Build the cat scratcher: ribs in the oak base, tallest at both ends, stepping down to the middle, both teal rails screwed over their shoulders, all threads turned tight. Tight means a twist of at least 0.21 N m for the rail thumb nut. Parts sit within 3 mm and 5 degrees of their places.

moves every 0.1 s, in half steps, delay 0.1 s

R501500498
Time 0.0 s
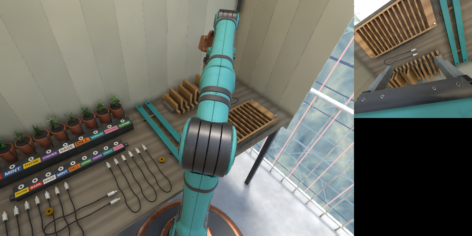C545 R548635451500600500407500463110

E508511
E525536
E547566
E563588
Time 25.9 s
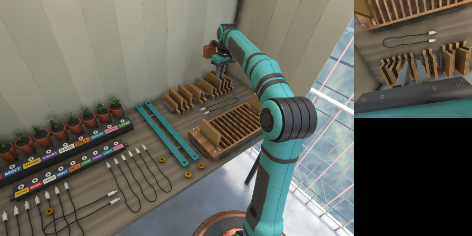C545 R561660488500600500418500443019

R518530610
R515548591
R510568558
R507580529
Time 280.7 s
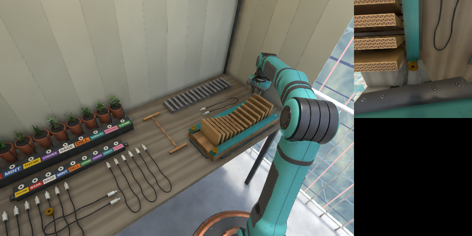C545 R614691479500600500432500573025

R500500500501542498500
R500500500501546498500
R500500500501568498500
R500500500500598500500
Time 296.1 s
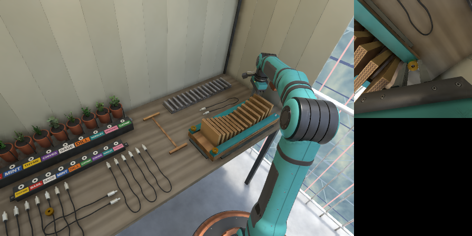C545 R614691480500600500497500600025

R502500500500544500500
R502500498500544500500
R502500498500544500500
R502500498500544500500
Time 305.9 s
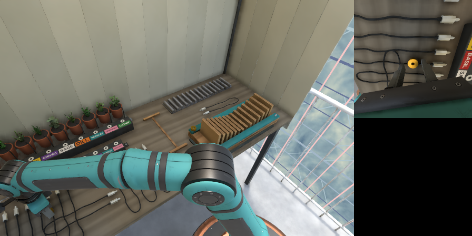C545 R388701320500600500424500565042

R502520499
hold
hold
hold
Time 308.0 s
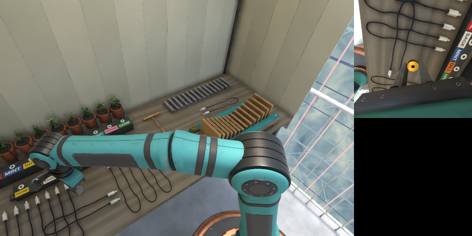C545 R414685333500600500413500550027

R619484559500476500500
R620484560502476499500
R617486560502476499500
R618486559502476499500
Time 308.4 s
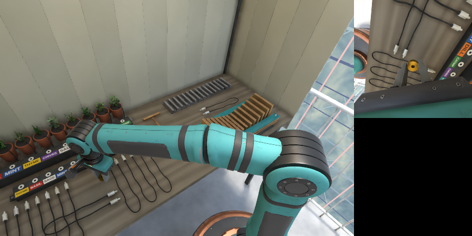C545 R438682345500600499406500534027

R618486559502476499500
R618486558502476499500
R619486560502476500500
R620486560500476500500
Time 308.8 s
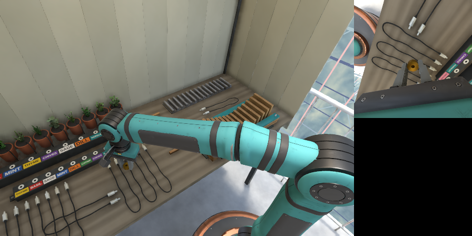C545 R459680356500600500402500519027

R619486560500476498500
R618486558502476498500
R617486559502476498500
R617486559502476500500
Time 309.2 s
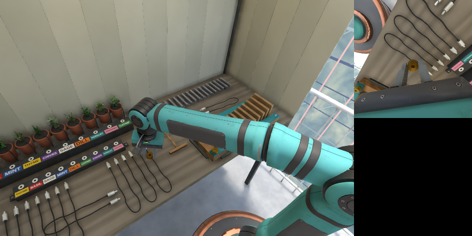C545 R480677367500600499400500504027

R618486559502476500500
R618486560502476498500
R618486560502476498500
R616488561500476498500
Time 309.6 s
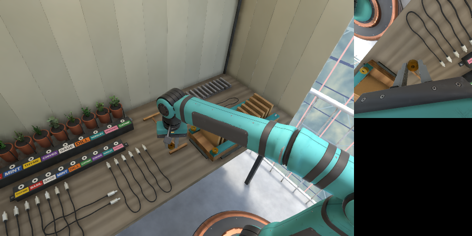C545 R502675378499600500401499489027

R616486562500476498500
R617486561500476498500
R618486560502476498500
R618486561502478499500
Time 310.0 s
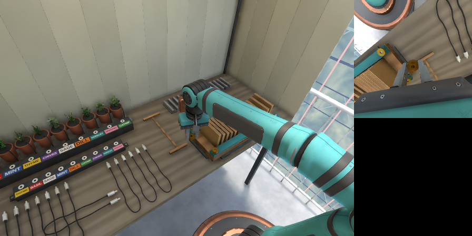C545 R522672389499600499403499474027

R617486561503476499500
R618486562501476498500
R618486561501476498500
R617486562501476498500
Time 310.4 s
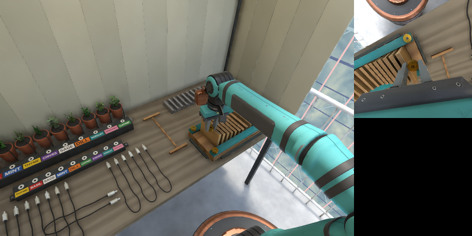C545 R544670400499600500408499460027

R617488561501476498500
R618488563501476498500
R619488562501476498500
R619486563501476498500
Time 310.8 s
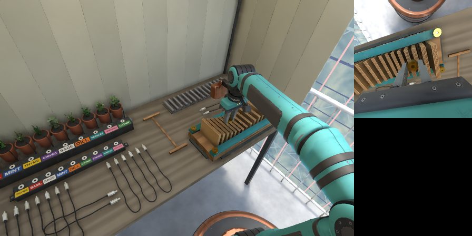C545 R565668410499600500416499447027

R618486561499476497500
R619486561500476497500
R618488561500476497500
R619488561501476498500
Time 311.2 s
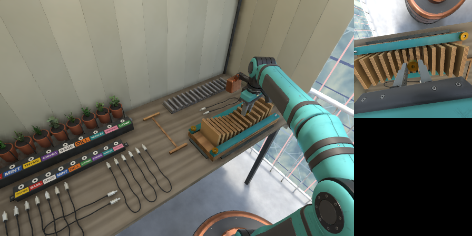C545 R583665420499600500423499436027

R619486563501476499500
R618488563501476499500
R619488562500478497500
R618492562500478497500
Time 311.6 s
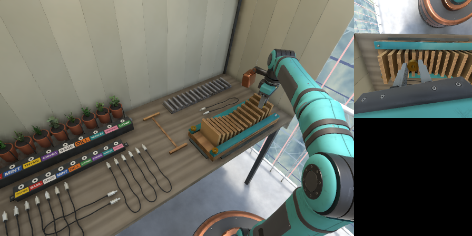C545 R607663432499600500435499424027

R617502561500476497500
R610516558500476500500
R589538546500482500500
R563560534500488500500
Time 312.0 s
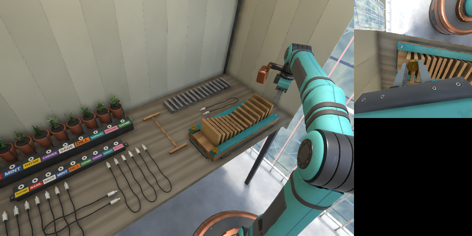C545 R628663443500600500447500415027

R533572518
R513574507
R502556499
R499538498
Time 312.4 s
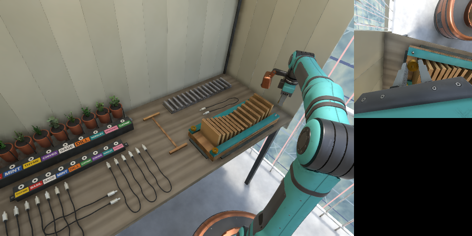C545 R636674448499600500452499412027

R499520498
hold
hold
hold
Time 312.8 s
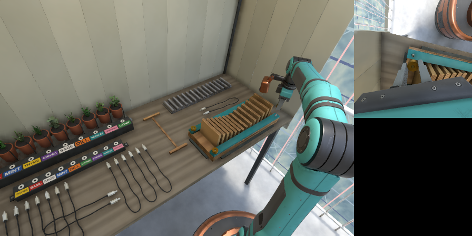C545 R636680448500600500452500412027

hold
hold
R498500496
hold
R497500495
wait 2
